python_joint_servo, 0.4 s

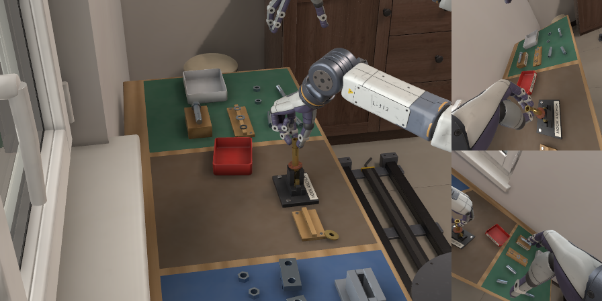R joints 105 38 -73 102 74 -97 61, 559 -131 293, 0 0 -100, 100 0 0, 96, tips 15 -12 123, 21 106 124, 4 106 125, -13 107 122, -28 104 102. L joints 90 38 -82 87 96 -62 -11, 616 103 135, 0 1 -100, -53 85 1, 7, tips 14 -36 124, 24 -57 126, 6 -59 125, -10 -40 63, -21 -39 56. Torso joints 579. Camera 910 1275 867, -10 -84 -53, -99 14 -3
right.servo_j([1.840, 0.656, -1.275, 1.789, 1.294, -1.689, 1.073])
right.gripper.move(0.096)
right.move_thumb(0.015, -0.012, 0.123)
right.move_index(0.021, 0.106, 0.124)
right.move_middle(0.004, 0.106, 0.125)
right.move_ring(-0.013, 0.107, 0.122)
right.move_little(-0.028, 0.104, 0.102)
left.servo_j([1.579, 0.670, -1.431, 1.514, 1.677, -1.090, -0.189])
left.gripper.move(0.007)
left.move_thumb(0.014, -0.036, 0.124)
left.move_index(0.024, -0.057, 0.126)
left.move_middle(0.006, -0.059, 0.125)
left.move_ring(-0.010, -0.040, 0.063)
left.move_little(-0.021, -0.039, 0.056)
torso.move(0.579)

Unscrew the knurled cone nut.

right.servo_j([1.840, 0.656, -1.275, 1.788, 1.294, -1.689, 1.072])
left.servo_j([1.674, 0.646, -1.556, 1.728, 1.168, -1.218, 0.917])
left.gripper.move(0.000)
left.move_thumb(0.017, -0.050, 0.119)
left.move_index(0.022, -0.050, 0.123)
left.move_middle(0.006, -0.052, 0.122)
left.move_ring(-0.010, -0.040, 0.059)
left.move_little(-0.020, -0.041, 0.054)
